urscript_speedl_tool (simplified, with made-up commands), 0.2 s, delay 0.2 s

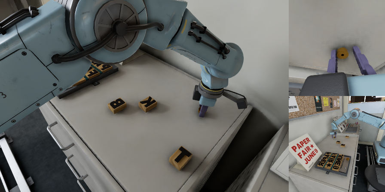R 198 419 388, 0 100 0, 26 0 96, 37. Base. Camera 434, 2 67 74, 100 -2 0

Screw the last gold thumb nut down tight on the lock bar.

speedl(in_tool([0.000, 0.000, 0.000, 0.00, 0.00, 0.00]), a=5)
rq_move(190)
set_base([0.000, 0.000, 0.00])
